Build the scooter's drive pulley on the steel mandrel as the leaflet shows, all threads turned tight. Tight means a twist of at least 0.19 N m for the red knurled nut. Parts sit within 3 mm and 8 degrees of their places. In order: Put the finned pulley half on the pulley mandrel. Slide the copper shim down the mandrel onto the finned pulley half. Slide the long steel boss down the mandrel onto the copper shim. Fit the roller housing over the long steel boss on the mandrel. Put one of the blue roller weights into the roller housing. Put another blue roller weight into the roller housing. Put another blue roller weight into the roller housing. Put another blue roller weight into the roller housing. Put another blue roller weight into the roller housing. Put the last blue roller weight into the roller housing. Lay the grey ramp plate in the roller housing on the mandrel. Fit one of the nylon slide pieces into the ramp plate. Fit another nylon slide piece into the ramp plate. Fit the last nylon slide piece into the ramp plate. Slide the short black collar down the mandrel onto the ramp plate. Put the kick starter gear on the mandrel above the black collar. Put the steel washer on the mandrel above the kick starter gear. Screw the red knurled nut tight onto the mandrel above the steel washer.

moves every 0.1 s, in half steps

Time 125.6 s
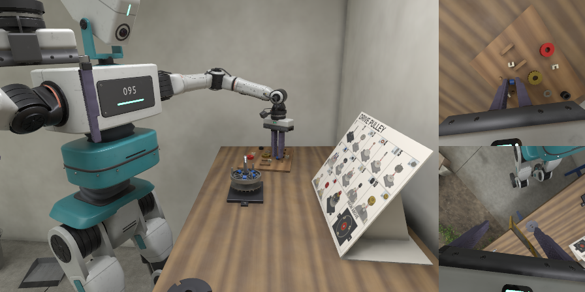C517 R431531355500600501581500558128e367499337 L559608545500600500433500574021e492522574

hold
hold
hold
hold
hold
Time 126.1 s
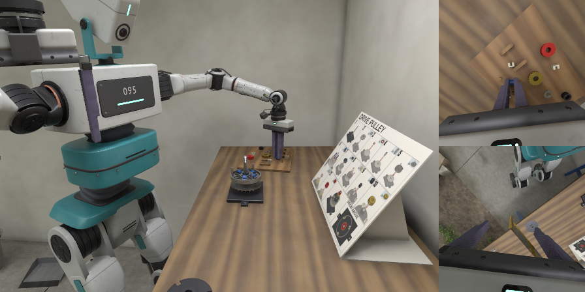C517 R431531355500600501581500558128e367499337 L559609545500600500433500574012e492522574

L500490500
L499478497500502500500
L485466476500504500500
L469458452500506500500
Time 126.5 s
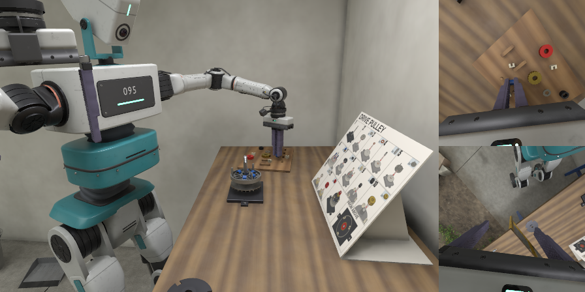C517 R431531355500600501581500558128e367499337 L557604542500600500434500575012e491521575

L455456431500510500500
L446456418499512502500
L443458414499514502500
L443458411499514502500e511486488
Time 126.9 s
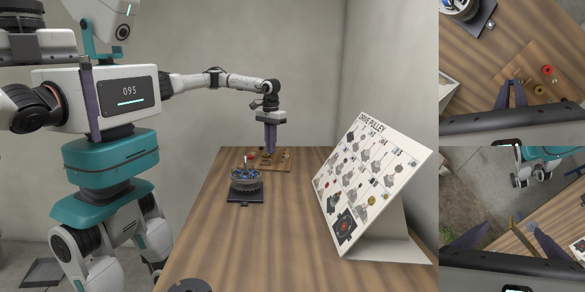C517 R431531355500600501581500558128e367499337 L546595525501600500441500581012e490521575

L443458411499514502500e518478482
L443458411499514502500
L442460413499512502500
L443460411499512502500
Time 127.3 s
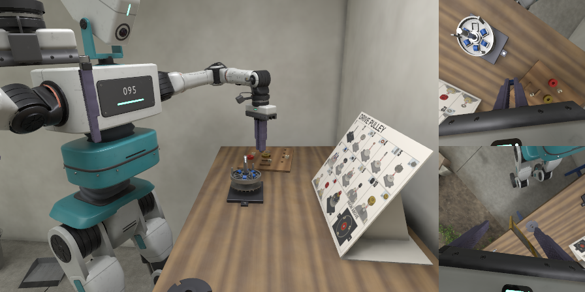C517 R431531355500600501581500558128e367499337 L534585506501600500449500586012e495516571

L443458411499514502500
L443458411499514502500
L443458411499514502500e539458439
L443460411499514502500
